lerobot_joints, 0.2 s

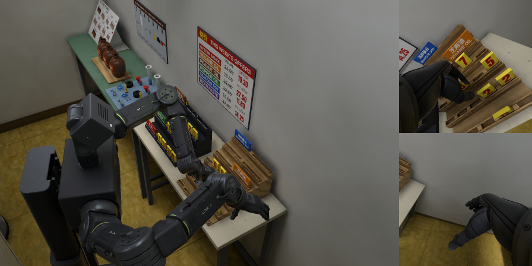R joints -28 134 41 109 97 -56 54, 528 -228 405, 0 0 -100, 100 0 0, 81, tips 13 -10 103, 18 89 104, 3 90 105, -11 90 102, -24 88 86. L joints 99 34 -124 120 45 -76 119, 486 134 130, 0 0 -100, -94 -35 0, 11, tips 13 -23 105, 13 -56 105, 5 -37 62, -9 -34 56, -18 -33 50. Torso joints 742. Base. Camera 251 -849 1344, 14 73 -67, 98 -19 0
{"right_j1.pos": -28.4, "right_j2.pos": 133.9, "right_j3.pos": 40.7, "right_j4.pos": 109.4, "right_j5.pos": 97.4, "right_j6.pos": -55.8, "right_j7.pos": 53.7, "right_grip.pos": 100, "right_thumb_x.pos": 12.5, "right_thumb_y.pos": -10.4, "right_thumb_z.pos": 103.3, "right_index_x.pos": 17.7, "right_index_y.pos": 89.0, "right_index_z.pos": 104.3, "right_middle_x.pos": 3.3, "right_middle_y.pos": 89.6, "right_middle_z.pos": 105.3, "right_ring_x.pos": -10.5, "right_ring_y.pos": 89.9, "right_ring_z.pos": 102.2, "right_little_x.pos": -23.7, "right_little_y.pos": 87.8, "right_little_z.pos": 85.8, "left_j1.pos": 99.2, "left_j2.pos": 34.4, "left_j3.pos": -123.6, "left_j4.pos": 119.6, "left_j5.pos": 45.3, "left_j6.pos": -76.2, "left_j7.pos": 119.0, "left_grip.pos": 13, "left_thumb_x.pos": 13.1, "left_thumb_y.pos": -22.9, "left_thumb_z.pos": 104.6, "left_index_x.pos": 12.6, "left_index_y.pos": -55.7, "left_index_z.pos": 105.5, "left_middle_x.pos": 5.3, "left_middle_y.pos": -36.8, "left_middle_z.pos": 61.9, "left_ring_x.pos": -8.5, "left_ring_y.pos": -33.7, "left_ring_z.pos": 55.5, "left_little_x.pos": -18.3, "left_little_y.pos": -32.7, "left_little_z.pos": 49.8, "t1.pos": 741.9, "forward.pos": 0.0, "left.pos": 0.0, "turn_left.pos": 0.0}

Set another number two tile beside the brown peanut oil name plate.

{"right_j1.pos": -28.4, "right_j2.pos": 133.9, "right_j3.pos": 40.8, "right_j4.pos": 109.4, "right_j5.pos": 97.4, "right_j6.pos": -55.8, "right_j7.pos": 53.7, "right_grip.pos": 100, "right_thumb_x.pos": 12.5, "right_thumb_y.pos": -10.3, "right_thumb_z.pos": 103.3, "right_index_x.pos": 17.8, "right_index_y.pos": 89.0, "right_index_z.pos": 104.3, "right_middle_x.pos": 3.3, "right_middle_y.pos": 89.6, "right_middle_z.pos": 105.3, "right_ring_x.pos": -10.6, "right_ring_y.pos": 89.9, "right_ring_z.pos": 102.2, "right_little_x.pos": -23.7, "right_little_y.pos": 87.8, "right_little_z.pos": 85.8, "left_j1.pos": 97.7, "left_j2.pos": 29.0, "left_j3.pos": -124.8, "left_j4.pos": 116.4, "left_j5.pos": 45.2, "left_j6.pos": -75.6, "left_j7.pos": 122.5, "left_grip.pos": 14, "left_thumb_x.pos": 13.0, "left_thumb_y.pos": -23.0, "left_thumb_z.pos": 104.5, "left_index_x.pos": 12.4, "left_index_y.pos": -55.4, "left_index_z.pos": 105.4, "left_middle_x.pos": 5.2, "left_middle_y.pos": -36.9, "left_middle_z.pos": 61.9, "left_ring_x.pos": -8.6, "left_ring_y.pos": -34.2, "left_ring_z.pos": 55.1, "left_little_x.pos": -17.9, "left_little_y.pos": -32.9, "left_little_z.pos": 49.1, "t1.pos": 742.0, "forward.pos": -0.1, "left.pos": 0.1, "turn_left.pos": 0.0}
